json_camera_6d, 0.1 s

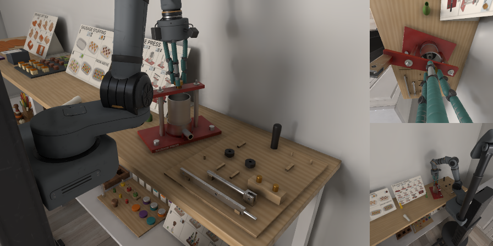R -23 -146 979, 8 92 39, 5 -40 92, 29. Base. Camera 546, 0 -88 -47
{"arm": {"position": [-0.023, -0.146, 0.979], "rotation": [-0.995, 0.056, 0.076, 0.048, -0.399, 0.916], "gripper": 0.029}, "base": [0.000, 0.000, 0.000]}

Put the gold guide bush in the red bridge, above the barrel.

{"arm": {"position": [-0.022, -0.144, 0.978], "rotation": [-0.998, 0.015, 0.057, 0.045, -0.445, 0.894], "gripper": 0.000}, "base": [0.000, 0.000, 0.000]}
